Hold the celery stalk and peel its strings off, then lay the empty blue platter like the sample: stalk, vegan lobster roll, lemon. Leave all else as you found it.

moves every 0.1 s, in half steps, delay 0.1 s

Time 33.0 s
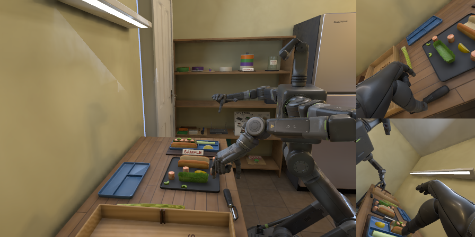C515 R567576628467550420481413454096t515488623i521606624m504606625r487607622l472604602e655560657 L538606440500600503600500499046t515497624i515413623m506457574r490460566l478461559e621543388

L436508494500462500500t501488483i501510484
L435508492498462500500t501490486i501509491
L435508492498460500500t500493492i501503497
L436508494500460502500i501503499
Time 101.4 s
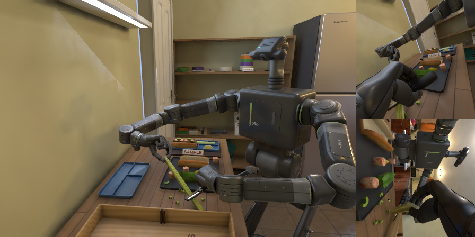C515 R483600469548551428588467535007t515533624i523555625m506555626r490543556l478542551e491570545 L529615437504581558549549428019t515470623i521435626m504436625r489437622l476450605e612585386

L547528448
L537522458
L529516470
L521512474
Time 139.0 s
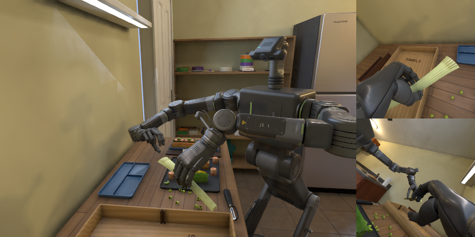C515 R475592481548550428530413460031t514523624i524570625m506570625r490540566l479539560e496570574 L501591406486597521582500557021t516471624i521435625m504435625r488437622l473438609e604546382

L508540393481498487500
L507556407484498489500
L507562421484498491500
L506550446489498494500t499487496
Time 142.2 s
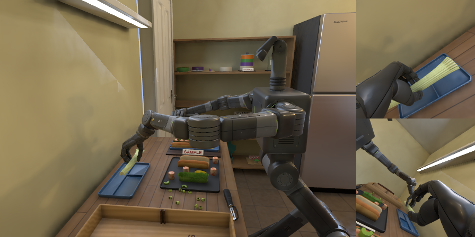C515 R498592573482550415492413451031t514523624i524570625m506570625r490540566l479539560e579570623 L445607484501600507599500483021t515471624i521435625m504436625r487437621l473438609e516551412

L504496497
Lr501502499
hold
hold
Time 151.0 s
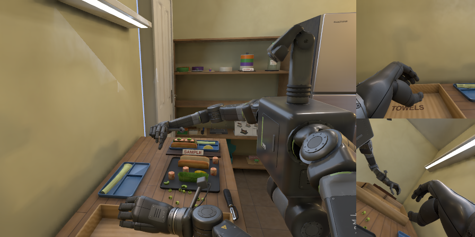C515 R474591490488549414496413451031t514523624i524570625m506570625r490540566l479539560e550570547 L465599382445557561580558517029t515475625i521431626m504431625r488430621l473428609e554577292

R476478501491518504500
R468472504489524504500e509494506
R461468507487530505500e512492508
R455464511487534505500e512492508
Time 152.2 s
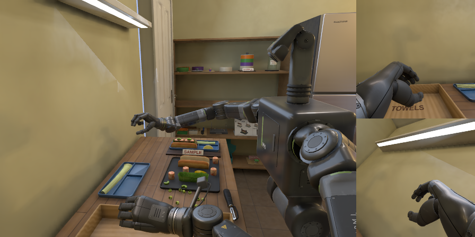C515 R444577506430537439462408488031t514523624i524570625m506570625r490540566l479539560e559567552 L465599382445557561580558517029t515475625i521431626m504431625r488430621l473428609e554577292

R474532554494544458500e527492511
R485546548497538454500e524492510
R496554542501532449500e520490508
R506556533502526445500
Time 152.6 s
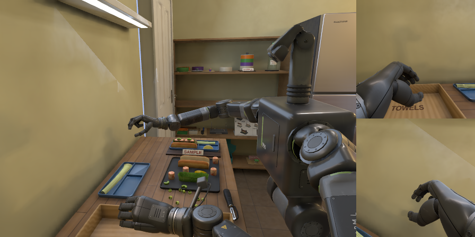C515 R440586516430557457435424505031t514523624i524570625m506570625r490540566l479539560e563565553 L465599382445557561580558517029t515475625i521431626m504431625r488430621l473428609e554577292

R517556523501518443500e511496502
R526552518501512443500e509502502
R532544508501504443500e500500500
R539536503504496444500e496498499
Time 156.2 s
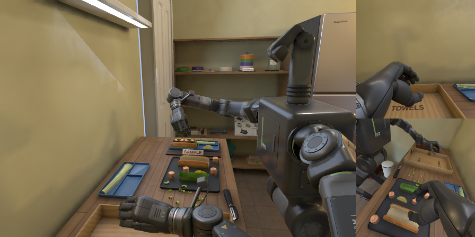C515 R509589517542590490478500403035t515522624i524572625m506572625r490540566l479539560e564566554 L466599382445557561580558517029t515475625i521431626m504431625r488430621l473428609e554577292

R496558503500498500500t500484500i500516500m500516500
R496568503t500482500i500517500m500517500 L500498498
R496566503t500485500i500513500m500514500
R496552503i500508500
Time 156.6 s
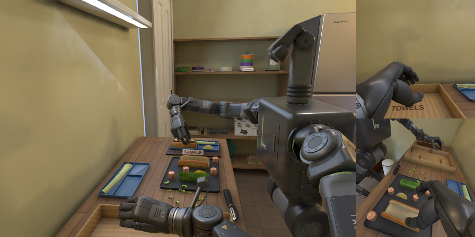C515 R508599518543590491479500402070t515505625i524590625m507590625r490540566l479539560e564568553 L466599382445557561580558517029t515475625i521431626m504431625r488430621l473428609e554577292

R498534500500500500500
hold
R500504498
hold
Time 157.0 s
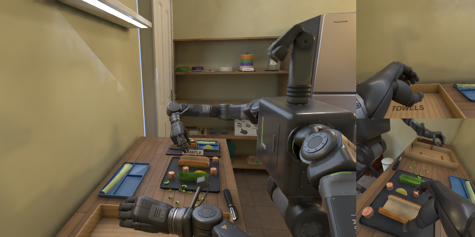C515 R507607518543590491479500402087t515495625i524598625m507598625r490540566l479539560e564571553 L465599382445557561580558517029t515475625i521431626m504431625r488430621l473428609e554577292

L502498500
hold
R504502499
R512512498
R521528494
R533546490
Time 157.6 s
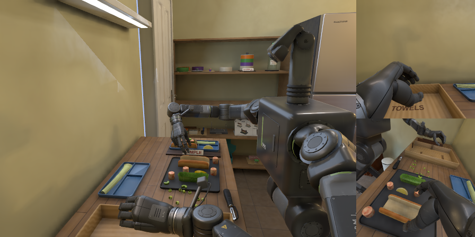C515 R509610518543590491479500402087t515495625i524598625m507598625r490540566l479539560e566571553 L466599382445557561580558517029t515475625i521431626m504431625r488430621l473428609e554577292

R537556491
R529556492500498500500
R517548495
R507538497
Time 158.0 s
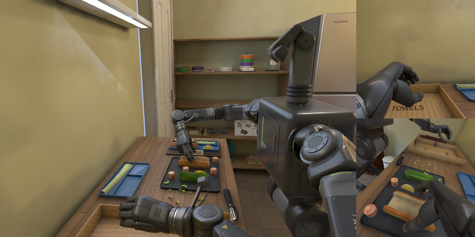C515 R515621516543590491479500402087t515495625i524598625m507598625r490540566l479539560e571572554 L466598382445557561580558517029t515475625i521431626m504431625r488430621l473428609e554577292

R502524498
R500512500
hold
hold
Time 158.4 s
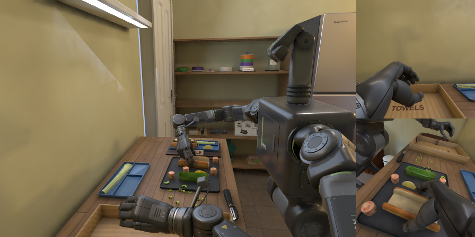C515 R515624516543590491479500402087t515495625i524598625m507598625r490540566l479539560e571573554 L466598382445557561580558517029t515475625i521431626m504431625r488430621l473428609e554577292

hold
Rt500504500i500495500m500495500
hold
Rt500504500i500496500m500495500
R500498498t500504500i500496500m500495500
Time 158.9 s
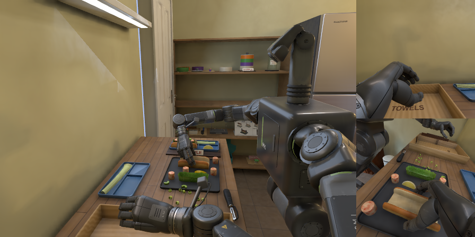C515 R515624516543590491479500402078t515500625i524593625m507593625r490540566l479539560e571573554 L466598382445557561580558517029t515475625i521431626m504431625r488430621l473428609e554577292

Rt500504500i500495500m500495500
Rt500504500m500495500
Rt500503500i500496500m500495500
Rt500504500i500495500m500495500
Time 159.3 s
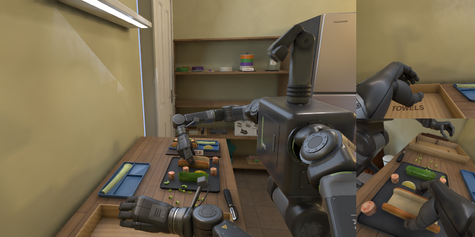C515 R515624516543590491479500402068t515504625i524587625m506587625r490540566l479539560e571573554 L466598382445557561580558517029t515475625i521431626m504431625r488430621l473428609e554577292

Rt500499500m499500500
Rt500501500i499500500m500499500
Rt500506500i500499500m500498500r500500498l500500499
Rt500509500i500498500m500496500r500500497l500500497
R500490500i500497500r500500497
R500478500i500496500m500495499r500500497l501501497
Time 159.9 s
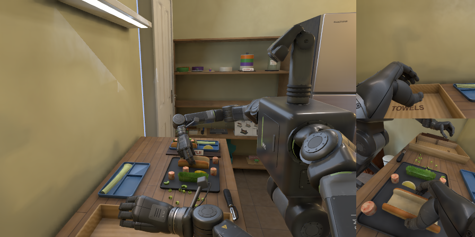C515 R515624516543590491479500402065t515506624i524586625m506586625r490540564l478539557e571573554 L466598382445557561580558517029t515475625i521431626m504431625r488430621l473428609e554577292

R495462497500504500500i500495500r500500497
R488450490500508500500t501507500m500495499r500500497l501501498
R472446481500516500500r500500497l500500498
R454454470500526500500
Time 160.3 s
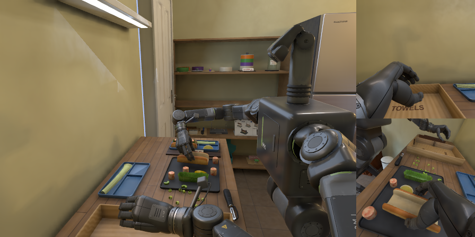C515 R513616515542590489474500403063t515506624i524584625m506584625r490540560l479540554e571571554 L466598382445557561580558517029t515475625i521431626m504431625r488430621l473428609e554577292

R438466461500536500500r500501498l500501498e477500494
R431476456500542500500t500508500i500496500m500496500
R428482455500542500500
R430488454500542500500m500496500r500501499
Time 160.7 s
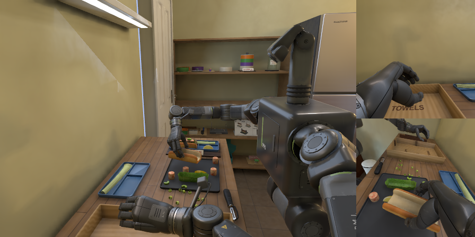C515 R499610506538590478450500413061t515507624i524584626m506584625r490541558l479541552e566572553 L466599382445557561580558517029t515475625i521431626m504431625r488430621l473428609e554577292

R430492454500542500500
R430496454500542502500
R430498454500542502500
R430498454500542502500
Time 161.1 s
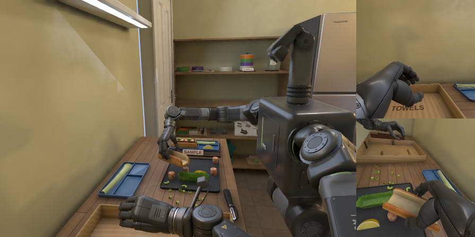C515 R487610498532590470430500428060t515508624i524583626m506583625r490542558l479541552e562574551 L466599382445557561580558517029t515475625i521431626m504431625r488430621l473428609e554577292

R432498454500542500500t500507500i500496500m500495500
R432498454500542500500
R432498454500542502500
R432498454500542502500
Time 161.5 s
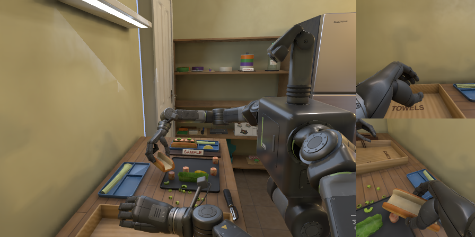C515 R472610489522590462413501451059t515508625i524582626m506582626r490542558l479541552e555576548 L465599382445557561580558517029t515475625i521431626m504431625r488430621l473428609e554577292

R432498454500542502500
R432498454500542500500e458502473
R432498454500544502500
R432498454500544502500
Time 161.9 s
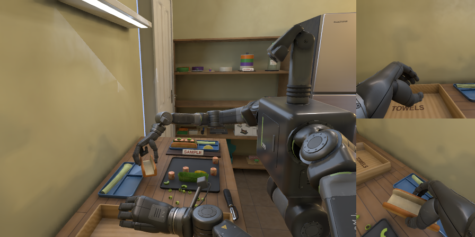C515 R456610479508590457402500482058t515508625i524582626m506582626r490542558l479541552e545578541 L465598382445557561580558517029t515475625i521431626m504431625r488430621l473428609e554577292

R437498455500542500500t501507500m500497499
R439498457500538500500
R451498465500532500500
R465498476500522502500
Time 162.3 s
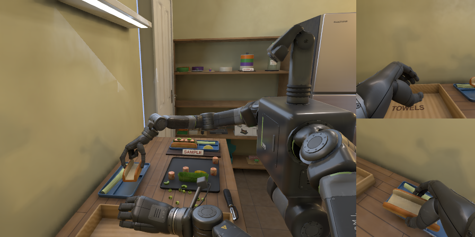C515 R443610471497590456400501507058t515509625i524582626m506582625r490542558l479541552e535580533 L465599382445557561580558517029t515475625i521431626m504431625r488430621l473428609e554577292

R482498489500514502500
hold
R502496500500502500500
hold
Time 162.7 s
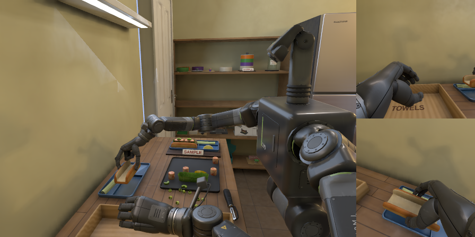C515 R441610469494590456401500513057t515509625i524582626m506581625r490542558l479541552e533580531 L465599382445557561580558517029t515475625i521431626m504431625r488430621l473428609e554577292

hold
R502498500
Rt501508500i499496500m500496500
hold
R502498502
hold
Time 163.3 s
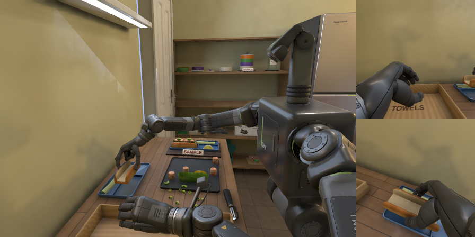C515 R441610469494590456401500513057t516509625i523582626m506581626r490542558l479541552e533580530 L465599382445557561580558517029t515475625i521431626m504431625r488430621l473428609e554577292

hold
R504506501
R504518499500498500500
R506534497
R505546495500496500500t499507499i500497499
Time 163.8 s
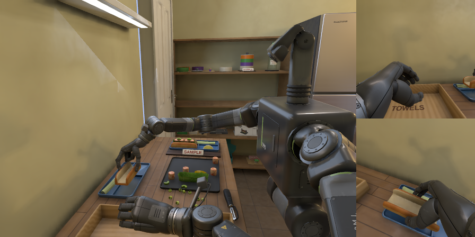C515 R441612469495590456401500512056t516510625i523581626m506581626r490542558l479541552e533581530 L465599382445557561580558517029t515475625i521431626m504431625r488430621l473428609e554577292

R504546497
R502540500
R502530502
R504524501
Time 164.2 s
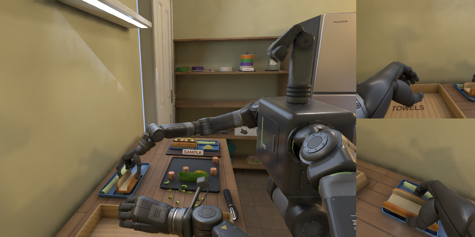C515 R441622468495590456401500511056t515510624i523581625m506581626r490542558l479541552e535585529 L465599382445557561580558517029t515475625i521431626m504431625r488430621l473428609e554577292

hold
R502502500
hold
hold
hold
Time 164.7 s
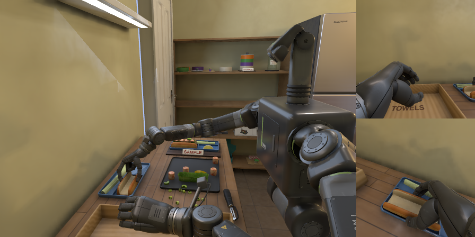C515 R441624468495590456401500511056t515510624i524581625m506581626r490542558l479541552e535586529 L465599382445557561580558517029t515475625i521431626m504431625r488430621l473428609e554577292

hold
hold
hold
R500496502t501507500i500497500m499496499
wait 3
Rt500503500i500499500m500498499
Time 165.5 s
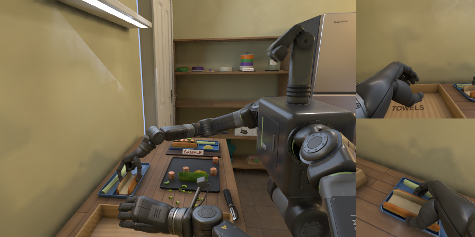C515 R441624468495590456401500511056t515510624i524581625m506581626r490542558l479541552e535586529 L465599382445557561580558517029t515475625i521431626m504431625r488430621l473428609e554577292

R502496500t499500500i500501500m501500500
R502494500t500499500m500501500
R502490502t500499500i500502500m500502500
R502482502t500498500i500502500m500502500e497486505
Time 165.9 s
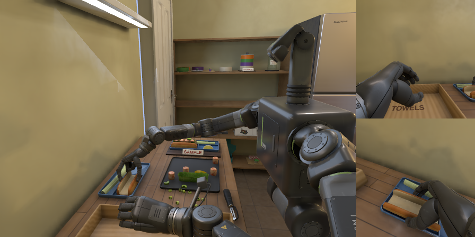C515 R441623468495590456401500511059t515508624i524582625m506582626r490542558l479541552e535586529 L465599382445557561580558517029t515475625i521431626m504431625r488430621l473428609e554577292

R502468502t500497500i500503500m500503500
R500444502500496500500t500492500i500509500m500509500r500500502l500499502
R498422502500490500500i500509500m500509500r500500504l500498503
R493402503500478502500r500499503l500499502
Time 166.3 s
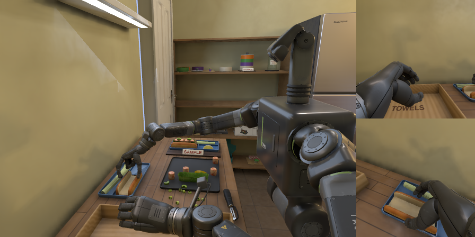C515 R441618469496590456401500510067t515504624i524587625m506587626r490542558l478541553e534583530 L465599382445557561580558517029t515475625i521431626m504431625r488430621l473428609e554577292

R489396506502468502500t500499500l500500502
R485390509502462502500r500500502l500500502
R485392509502460500500r500500502
R485394509500458500500r500500502l500500502
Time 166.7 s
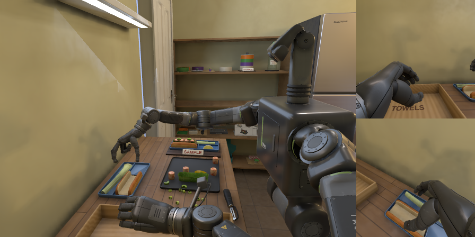C515 R439595470505590458401499488078t515500624i524593625m506593625r490541562l478540556e528571528 L465599382445557561580558517029t515475625i521431626m504431625r488430621l473428609e554577292

R485396507500458502500r500500502
R485394509500458502500r500500502l500500502
R489398508502460502500
R501414508502460502500r500499501l501500501
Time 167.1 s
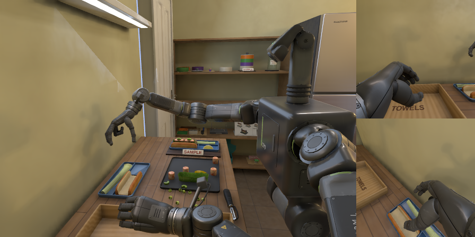C515 R436575472516591461408499461078t515500624i524593625m506593625r490541565l478540558e519559519 L465599382445557561580558517029t515475625i521431626m504431625r488430621l473428609e554577292

R516432509503460504500r500499501l501499501
R535456512502460502500
R547472511502458502500
R559486513502458502500
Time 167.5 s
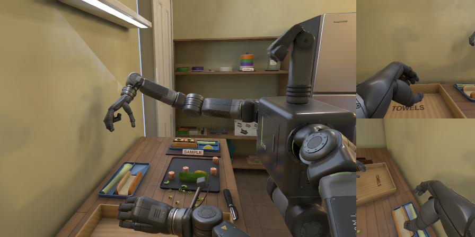C515 R440563473525591468422499437078t515500624i524593625m506593625r490540566l479539560e516551514 L465599382445557561580558517029t515475625i521431626m504431625r488430621l473428609e554577292

R567492512500458502500e515504524
R576498514500460500500
R580500513502460500500
R586500514502460500500
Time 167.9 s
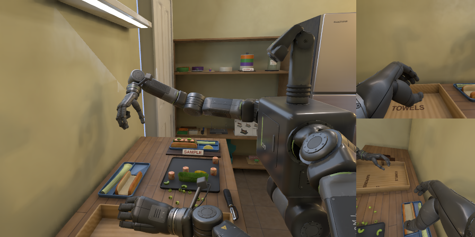C515 R452562476531592475440499420078t515500624i524593625m506593625r490540566l479539560e518552518 L465599382445557561580558517029t515475625i521431626m504431625r488430621l473428609e554577292

R592506513502460502500
R598524512500464500500
R598546510500468500500
R591570507502476498500
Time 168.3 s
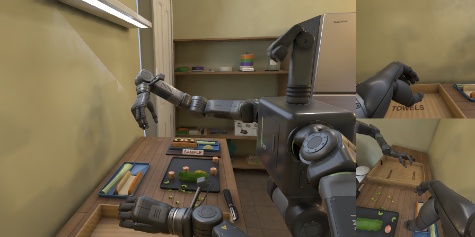C515 R469564478535593486464499407078t515500624i524593625m506593625r490540566l479539560e523558526 L465599382445557561580558517029t515475625i521431626m504431625r488430621l473428609e554577292

R580586503502484500500e558560550
R575594500500490498500e562554549
R573596500500492500500
R571594501500490500500
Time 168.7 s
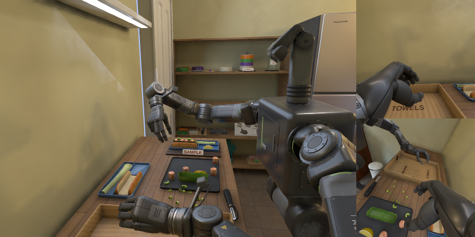C515 R487582479536593491477500403078t515500624i524593625m506593625r490540566l479539560e537572537 L465599382445557561580558517029t515475625i521431626m504431625r488430621l473428609e554577292

R569592501500490500500
R565586500500490498500
R559578499500492500500
R545558500500494500500
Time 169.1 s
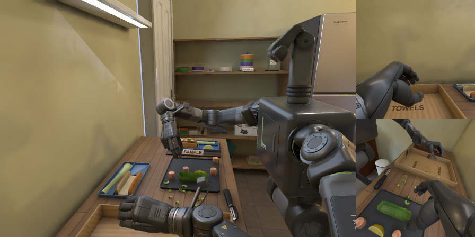C515 R499598479537593494483500402078t515500624i524593625m506593625r490540566l479539560e546578542 L466599382445557561580558517029t515475625i521431626m504431625r488430621l473428609e554577292

R529536501
R512516500
hold
hold
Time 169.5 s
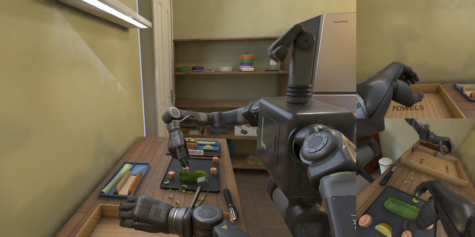C515 R505607479537593495485500401078t515500624i524593625m506593625r490540566l479539560e552581544 L466598382445557561580558517029t515475625i521431626m504431625r488430621l473428609e554577292

hold
hold
R508508499t500503500i500496500m500497500
R514520497t500505500i500494500m500495500
R524542497t500505500i500494500
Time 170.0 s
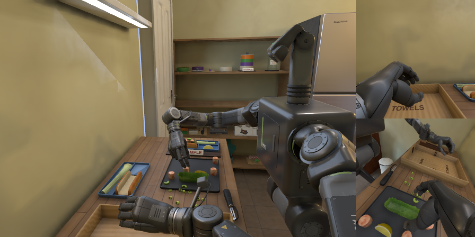C515 R506608479537593495485500401074t515502624i524591625m506591625r490540566l479539560e553581545 L465599382445557561580558517029t515475625i521431626m504431625r488430621l473428609e554577292

R530556496t500505500i500495500m500495500
R528562497t500505500m500496500
R520554496500502500500i500497500m500498500l500500499
R510542498t500501500i500499500m500498500l500501500
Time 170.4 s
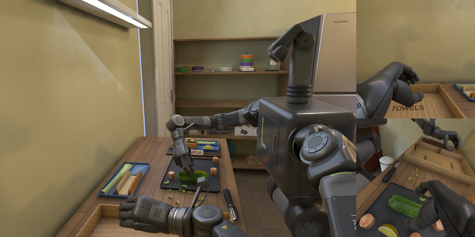C515 R511619478537593495485500401062t515508624i524585625m506586625r490540566l479539560e558584546 L466599382445557561580558517029t515475625i521431626m504431625r488430621l473428609e554577292

R504532499t500501500l501500500
R500518500l500500501
hold
hold
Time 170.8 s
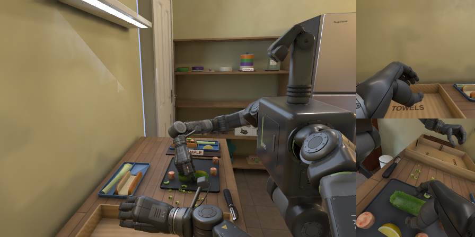C515 R512625478537593494484500401060t515509624i524584625m506584626r490540566l479539560e559586546 L466599382445557561580558517029t515475625i521431626m504431625r488430621l473428609e554577292

hold
hold
hold
R500498498
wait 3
Rt500505500i500495500m500495500
hold
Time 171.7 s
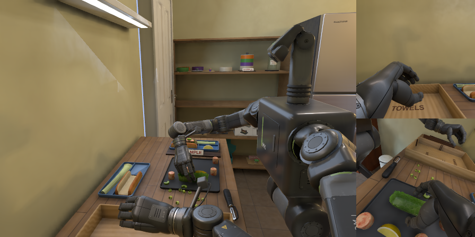C515 R512625477537593494484500401059t515510624i524584625m506584626r490540566l478539560e559586545 L466599382445557561580558517029t515475625i521431626m504431625r488430621l473428609e554577292

Rt500505500i500495500m500495500
Rt500504500i500495500m500495500
Rt500504500i500495500m500495500
Rt500504500i500495500m500495500
